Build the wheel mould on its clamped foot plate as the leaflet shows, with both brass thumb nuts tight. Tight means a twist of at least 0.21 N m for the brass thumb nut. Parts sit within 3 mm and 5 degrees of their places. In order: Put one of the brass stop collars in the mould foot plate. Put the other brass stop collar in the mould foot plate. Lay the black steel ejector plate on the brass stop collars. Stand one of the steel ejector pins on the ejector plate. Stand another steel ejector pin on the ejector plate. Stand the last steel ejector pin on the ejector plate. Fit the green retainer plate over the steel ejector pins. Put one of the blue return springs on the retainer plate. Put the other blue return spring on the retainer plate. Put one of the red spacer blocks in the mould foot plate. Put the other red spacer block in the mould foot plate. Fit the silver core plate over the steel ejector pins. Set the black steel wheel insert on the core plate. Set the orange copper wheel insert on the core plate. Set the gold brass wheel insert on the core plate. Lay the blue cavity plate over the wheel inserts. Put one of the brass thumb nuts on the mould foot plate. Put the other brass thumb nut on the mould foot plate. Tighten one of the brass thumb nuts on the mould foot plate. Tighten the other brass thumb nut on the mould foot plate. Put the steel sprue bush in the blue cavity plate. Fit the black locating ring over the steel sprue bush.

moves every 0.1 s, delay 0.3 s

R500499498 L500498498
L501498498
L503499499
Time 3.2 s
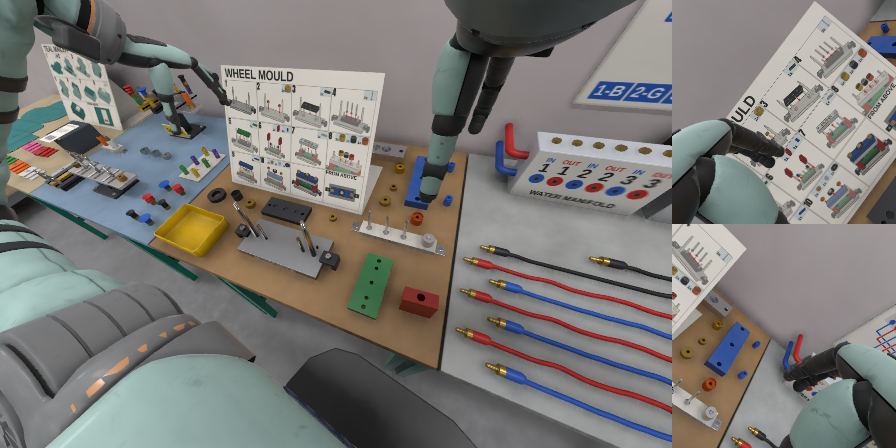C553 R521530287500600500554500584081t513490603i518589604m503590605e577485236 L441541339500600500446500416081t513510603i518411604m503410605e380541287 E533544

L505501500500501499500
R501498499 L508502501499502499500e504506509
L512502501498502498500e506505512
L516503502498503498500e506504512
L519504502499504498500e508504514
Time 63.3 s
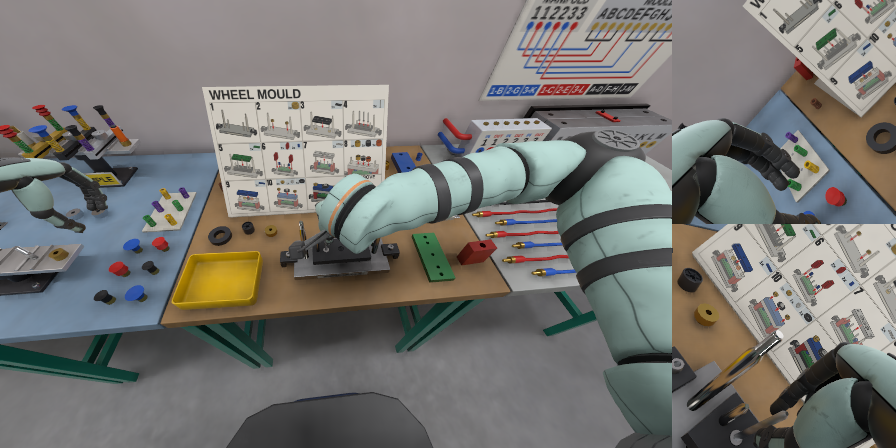C550 R498591316499600505473495596005t513527605i513552605m505537561e579540304 L410563303500600500510500400030t513482605i520440605m506439606e371523218 E494539

R521473511
R534482518499501500500
R544489524e540508483
R548495526499500499500
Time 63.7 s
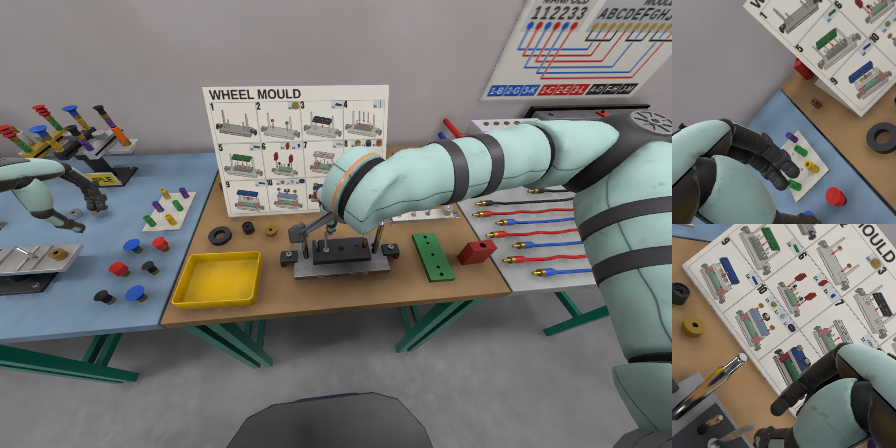C550 R500581318499600505473495596006t513526605i513553605m505537562e582534303 L410563303500600500510500400030t513482605i520440605m506439606e371523218 E494539

R548500526499500499500
R547502526
R548504527499500500500
R548506527
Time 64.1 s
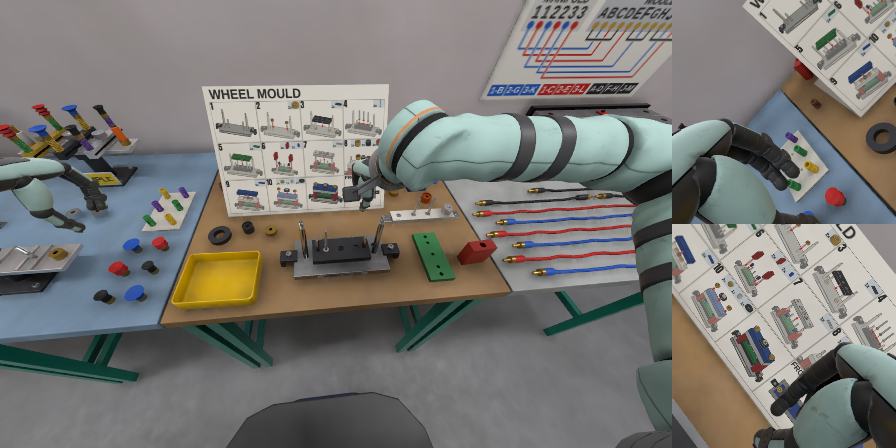C550 R517575327499600503473497596006t513526605i513553605m505537562e599535295 L410562303500600499510499400030t513482605i520440605m506439606e371523218 E494539

R546509526500501499500
R543514524500501499500
R538518521
R526522514500500499500
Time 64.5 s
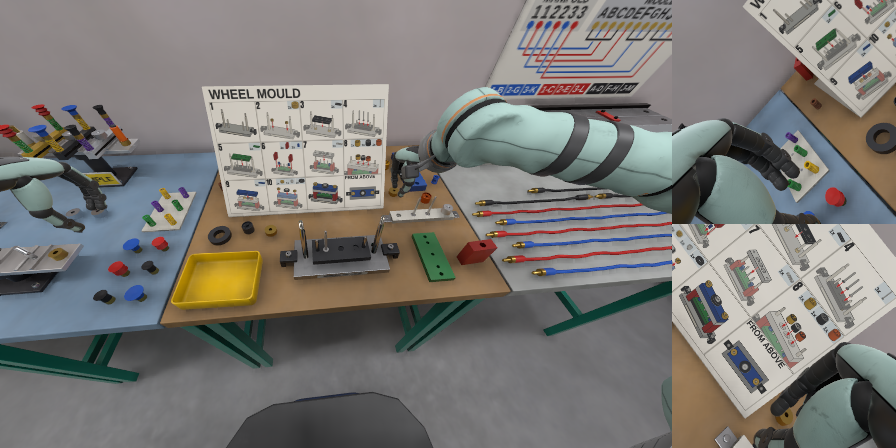C550 R540578341499600501473499596007t513526605i513553605m505537562e614539282 L410562303500600500510500400030t513482605i520440605m506439606e371523218 E494539

R514522506
R505513501500500500500
hold
R500498499
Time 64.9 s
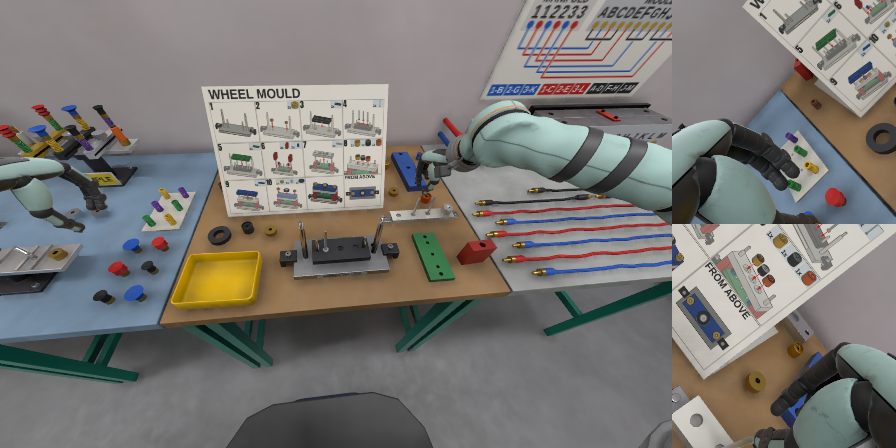C550 R554586349500600500473500596007t513526605i513553605m505537562e618542279 L410562303500600500510500400030t513482605i520440605m506439606e371523218 E494539

R500498499
hold
hold
hold
